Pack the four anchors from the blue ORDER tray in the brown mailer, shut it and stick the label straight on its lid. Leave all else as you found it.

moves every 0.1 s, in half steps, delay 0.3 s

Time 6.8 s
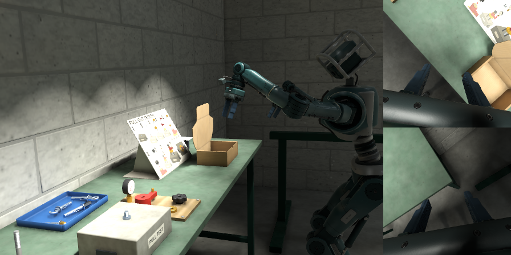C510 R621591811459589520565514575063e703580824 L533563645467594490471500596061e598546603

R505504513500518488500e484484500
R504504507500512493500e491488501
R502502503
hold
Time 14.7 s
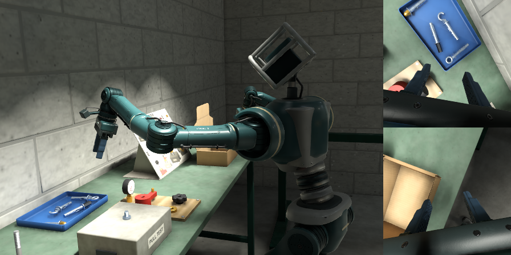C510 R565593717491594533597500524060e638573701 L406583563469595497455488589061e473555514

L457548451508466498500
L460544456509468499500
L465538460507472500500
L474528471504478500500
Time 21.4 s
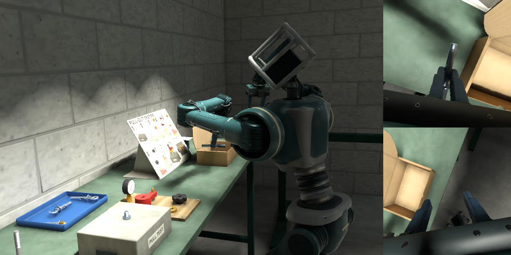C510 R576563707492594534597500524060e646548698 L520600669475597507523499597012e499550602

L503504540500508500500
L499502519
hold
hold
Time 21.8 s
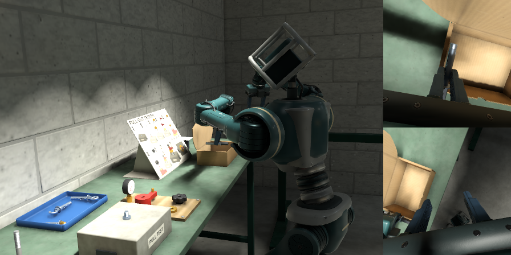C510 R576563708492594534597500524060e646548698 L523601686476597508533500594012e513552610

hold
L499500505502504499500
L496504514503510498500
L492510526508518498500
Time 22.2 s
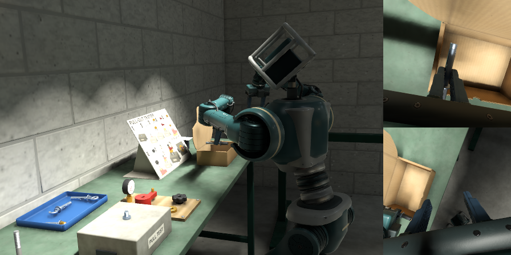C510 R576563707492594534597500524060e646548698 L523602687476597509534500594012e513552611

L491516536511524498500
L490536534510524497500
L493558527508520498500
L494574517506510499500
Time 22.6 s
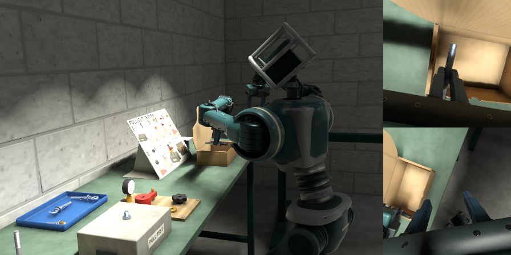C510 R576563707492594534597500524060e646548698 L522603691478596515543496590012e513554611

L497576506
L498558501
L500536500500500500515
L500516500
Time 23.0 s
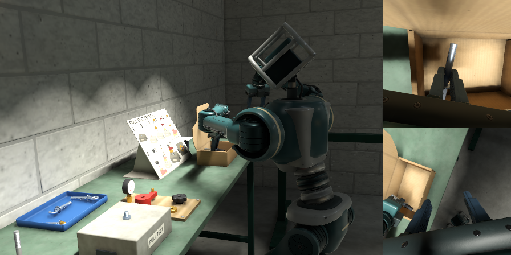C510 R576563707492594534597500524060e646548698 L520615696481596522554491584012e513560611

hold
hold
hold
hold
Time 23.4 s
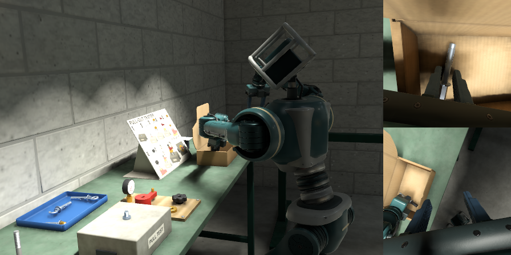C510 R576563707492594534597500524060e646548698 L520624696482596522554491584027e513565611

L502488499
L502470499
L503444498
L505422493500500500503
L496414472
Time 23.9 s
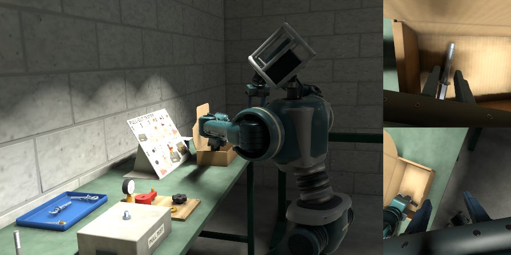C510 R576563707492594534597500524060e646548698 L520622696482596522554491584027e513564611

L484418452499498503503
L467440431499496503500
L452464417498496501503
L436480414498496501500
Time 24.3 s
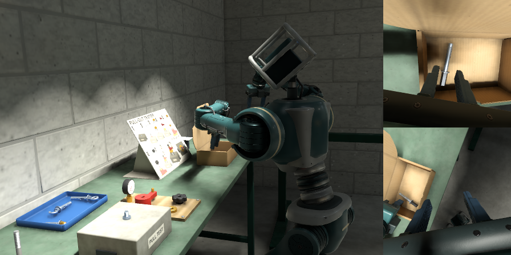C510 R576563707492594534597500524060e646548698 L519603690481596522553491584033e506553607

L428490419498496501504
L424496424497494502500
L420496426498494504503
L418498430499496503500
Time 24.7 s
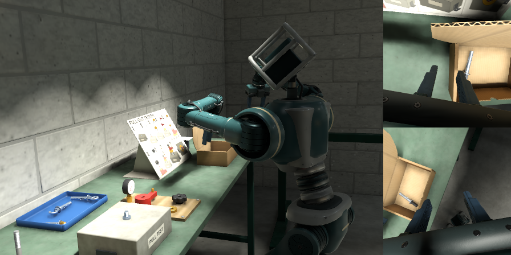C510 R576563707492594533597500524060e646548698 L506597673479595521551492586040e489550592

L416500431498496501503
L416500431497496502500
L419498432497496502504
L419498432499494503500
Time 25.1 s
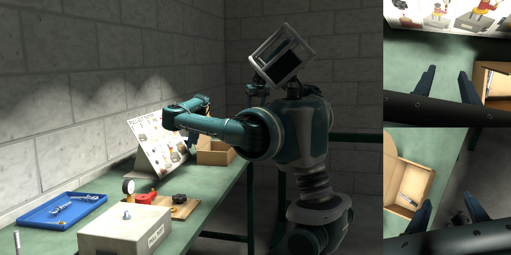C510 R576563707492594533597500524060e646548698 L488597657477595520548494588046e477550575

L417498433499494503503
L417500433
L418500434499496503503
L416500435499494503500
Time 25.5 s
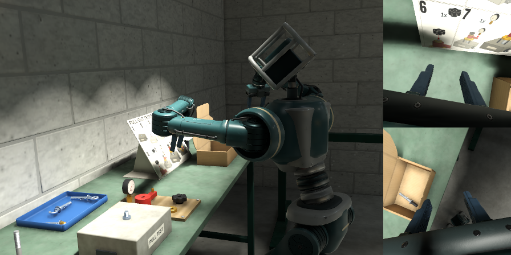C510 R576563707492594534597500524060e646548698 L470596641474595518544495589053e471551558

L416500435497494502500e495502440
L414500436497496502500e498500445
L413502437499496503504e500502449
L410506441499494503500
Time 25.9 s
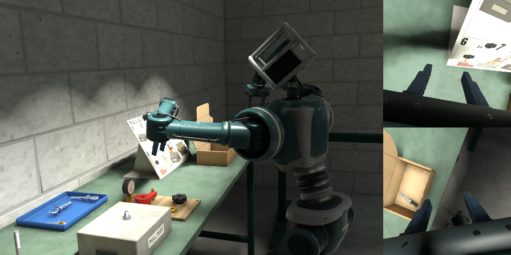C510 R576563707492594534597500524060e646548698 L454596628473595516542496591056e469553546

L408506445499494503500
L408508449499496503500
L408510454499496503500
L413512458499496503500
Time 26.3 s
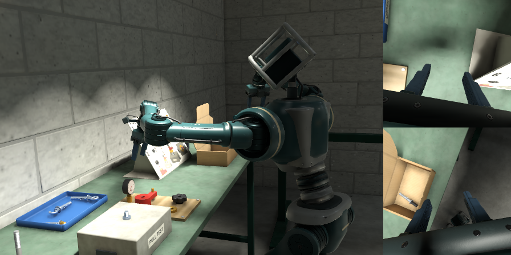C510 R576563707492594534597500524060e646548698 L432597613471595514538498592060e469554533

L422512465499496503500
L443508473
L466504485501498502500
L485502495
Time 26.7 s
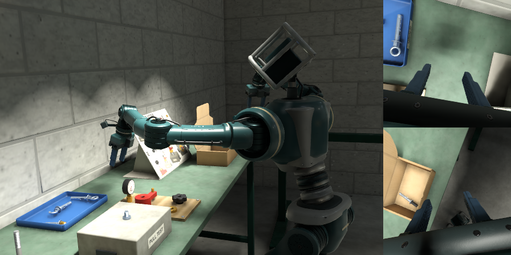C510 R576563707492594534597500524060e646548698 L412600603469594512535500593060e469556532

L495500499
hold
hold
hold
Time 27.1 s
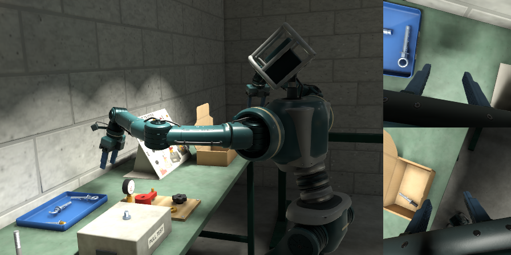C510 R576563707492594534597500524060e646548698 L408600600468594512535500594060e469556533

B500502503
B501507509
B502512516
B502517522
B503522527
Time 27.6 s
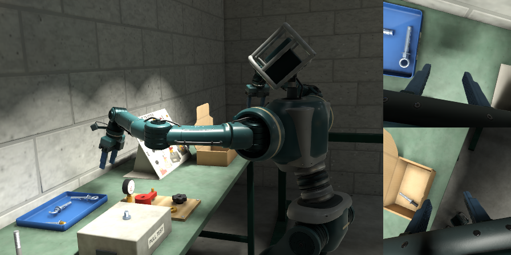C510 R574563707491594533597500525060e644548698 L407600598468594512534500594060e468556531

B503526532
B503529537
B504531541
B504533544
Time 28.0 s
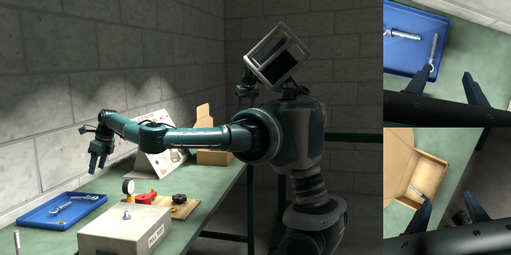C510 R556563698488594533594500533060e626548696 L398600576467594509526500597060e465556514

B504535546
B504536546
B504536546
B504536546
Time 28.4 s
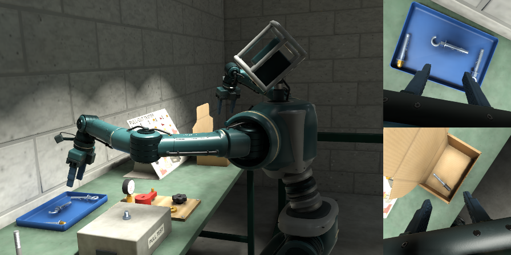C510 R529563682484594531589500546060e599548689 L389600540466594505513500599060e464556488

L501500502 B503534545
B503532542
B503530538
B504527534
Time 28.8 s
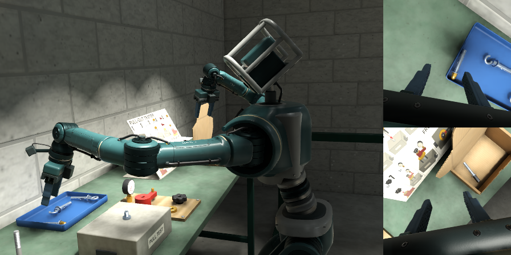C510 R506563664481594529583500556060e577548681 L384600505466594500500500600060e465556466

B503523530
B502518525
B502514519
B502509512
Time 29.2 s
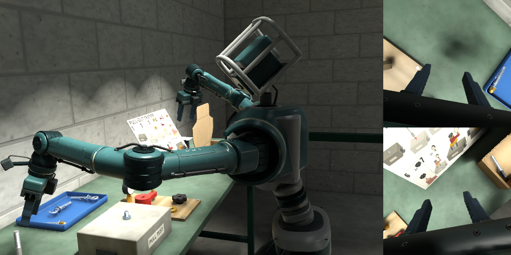C510 R485563642477594526575500566060e551548666 L384601470466594496488499599060e470556438

B501504505
B500501501
B500501501
B500502503
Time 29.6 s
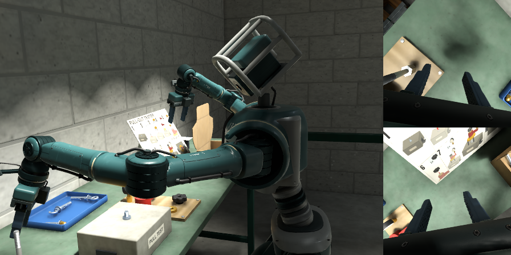C510 R479563635476594525572500569060e544548662 L385601458466594495484499599060e472556430

B500503504
B501504505
B501505506
B501506507
